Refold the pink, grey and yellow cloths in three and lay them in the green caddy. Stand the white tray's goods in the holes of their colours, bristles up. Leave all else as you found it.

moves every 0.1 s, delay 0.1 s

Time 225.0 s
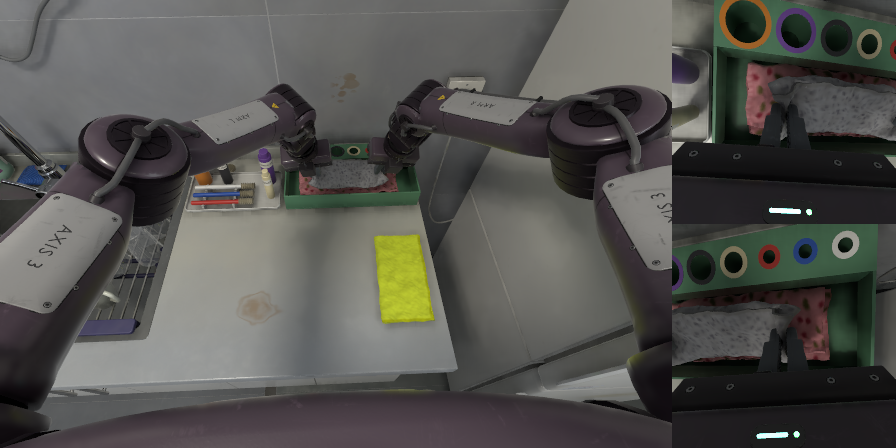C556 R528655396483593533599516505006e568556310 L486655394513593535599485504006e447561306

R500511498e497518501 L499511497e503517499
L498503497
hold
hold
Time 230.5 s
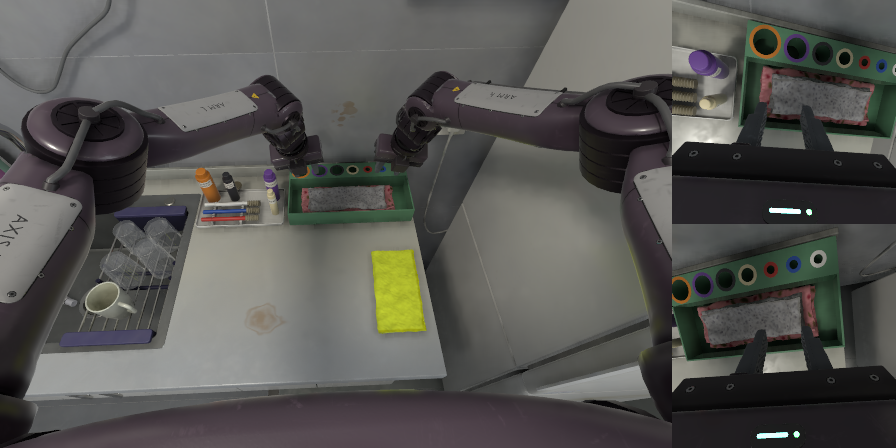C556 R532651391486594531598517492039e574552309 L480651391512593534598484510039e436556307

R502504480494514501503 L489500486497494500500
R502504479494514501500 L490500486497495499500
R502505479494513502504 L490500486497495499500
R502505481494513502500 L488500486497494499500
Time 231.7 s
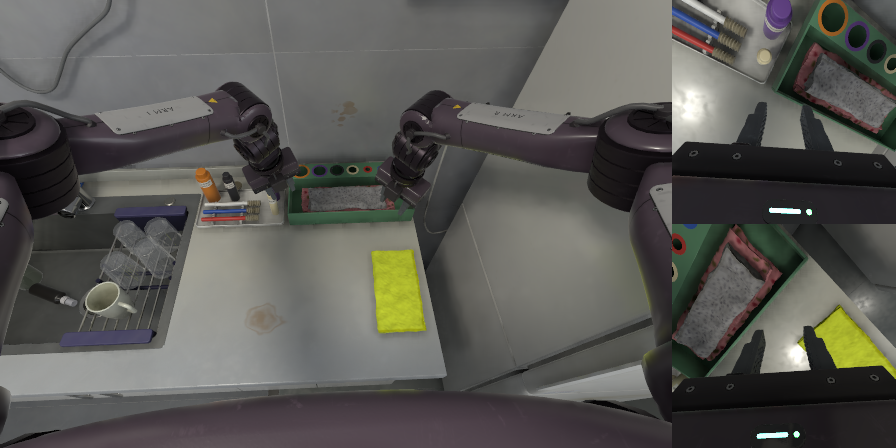C556 R535660367497599511569510429044e579559307 L465653375506597524586483548039e419555304

R502508484496514500500 L487503489497487498503
R503509484496515499500 L486503489497488499500
R503508485496515499500 L487503489497488499500
R503509485496514500500 L486504488497487498500
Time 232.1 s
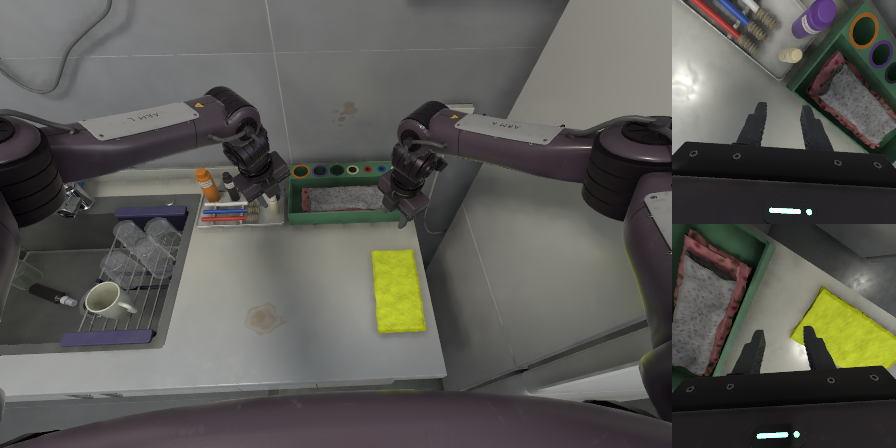C556 R535664362499600506554506416044e580562306 L459654371504598521576484563039e415557302

R503510485496514500500 L486505488497488498500
R502510487496514499500e492507501 L486504488497488499500
R502510488496514499500e490507502 L485504488497487499500
R501511489496514500500 L485505488497488498500
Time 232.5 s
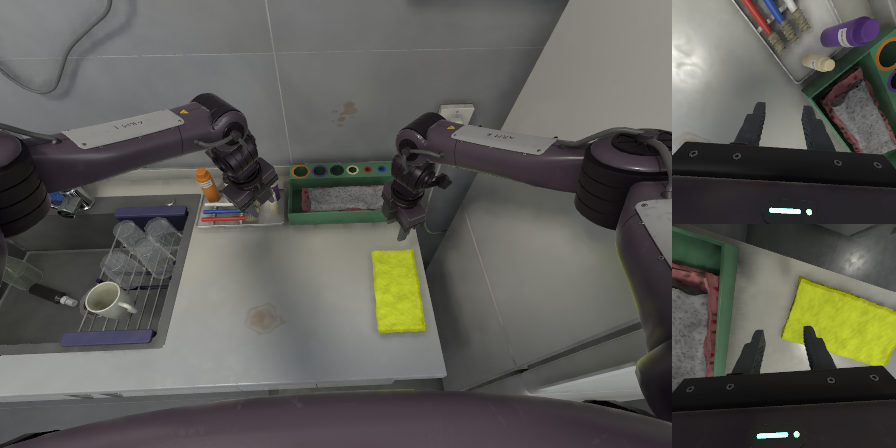C556 R537669357501600500534500406044e579566306 L453657367503599517562485577042e410559300

R501512490496514500500 L485505487497488498500
R501512492496512499500 L485505487497487499500
R501513492495510499500 L483506486497486500500
R501512493496509499500 L485506486497486501500
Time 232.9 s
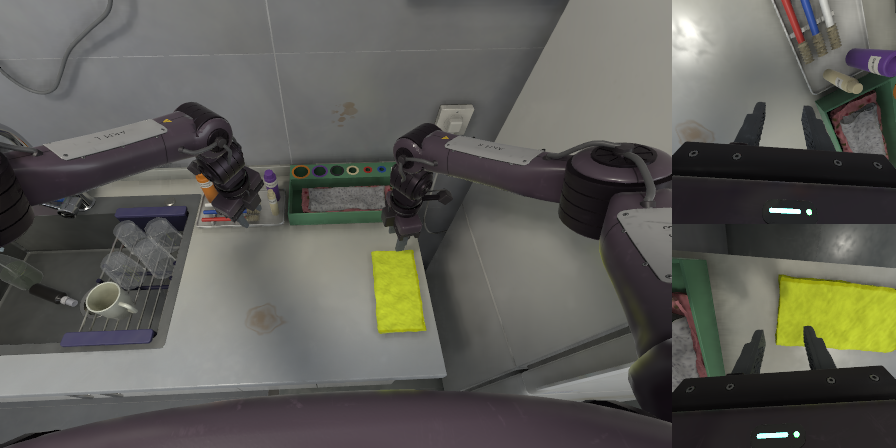C556 R537676353501600492514492401044e576570306 L445660361501599512542489590042e405561297

R501512494497508499500 L486505487497488501500
R501510496498507500500 L489504489498491500500
R501507497498505500500 L492503491498493500500
R501503498 L496501494499496500500
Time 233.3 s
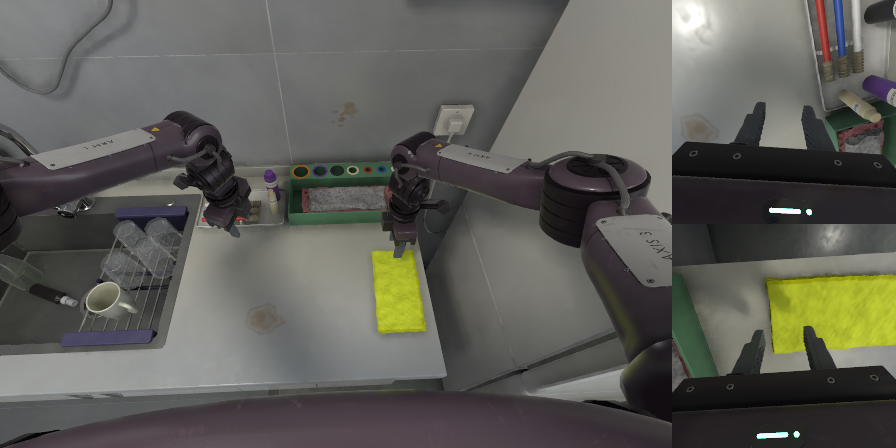C556 R537680352501599488504488401044e572574306 L441662357499600509530492595042e403563295

R500500498
hold
L501499499
hold
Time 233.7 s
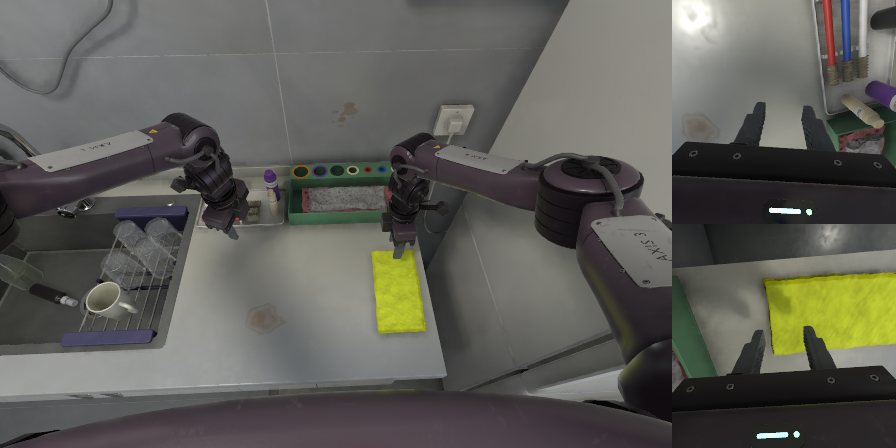C556 R537680352501599489505488401044e572574306 L441662357499600509530492595042e402563295

hold
R501499499 L501499499
L501499500
R501499499
L501499499
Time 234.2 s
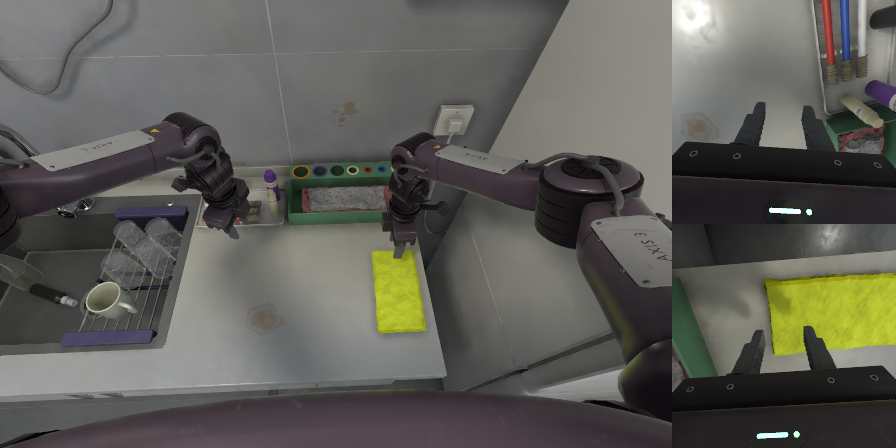C556 R538680352501599489505489401044e572574306 L441662357499600509530492595042e403563295

hold
hold
R499508498
R499517498
R500518498
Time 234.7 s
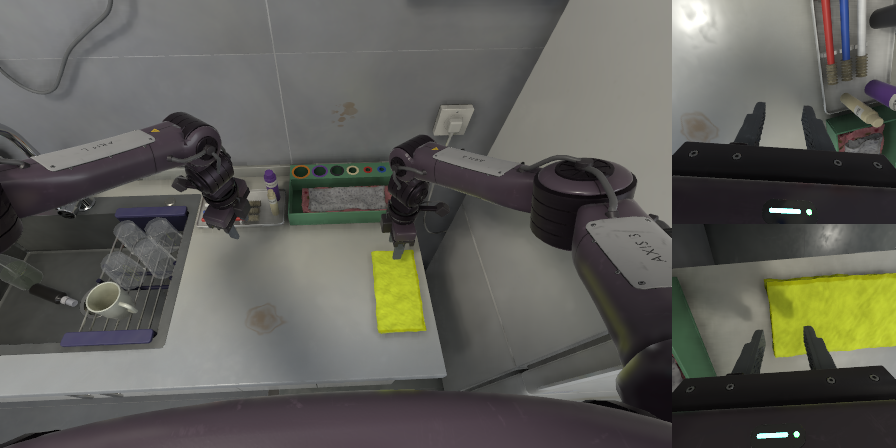C556 R537685352501599488505488401044e569576305 L441662357499600509530492595042e403563295

R500514498
R500511498
R501507498
R501504498
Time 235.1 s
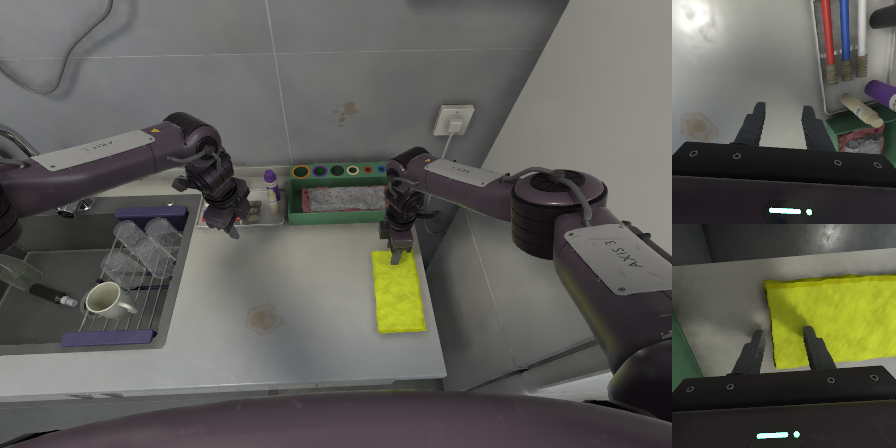C556 R537690352501599488505488401044e566579305 L441662357499600509530492595042e403563295

hold
R500500498
hold
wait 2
R501499497501501501496
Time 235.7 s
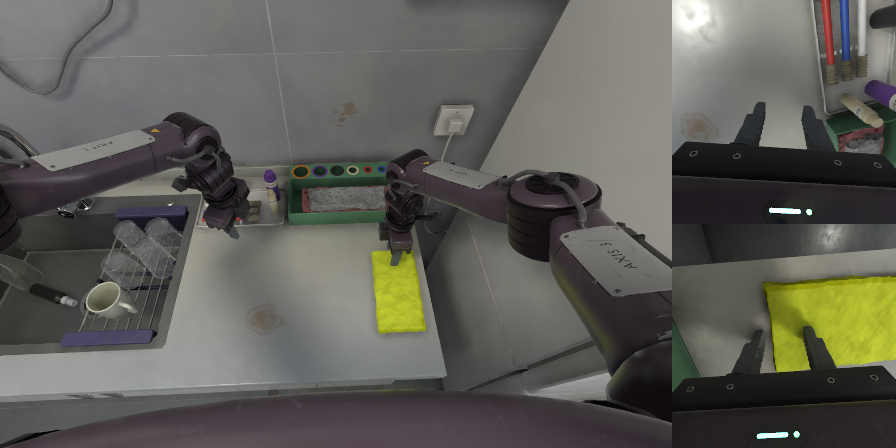C556 R537690352501599489505489401044e565580305 L441662357499600509530492595042e403563295

R501499495502501501500
R502500494
R501499494499500500500
R501499495498500500496
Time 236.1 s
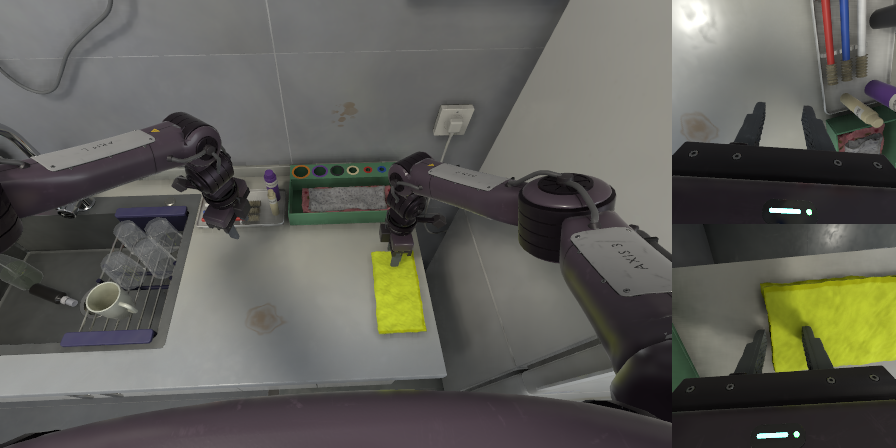C556 R537690351500599489504489401040e568580304 L441662357499600509530492595042e402563295

R501499496
R501499495499500500496
R501499495
R501499496500500500496
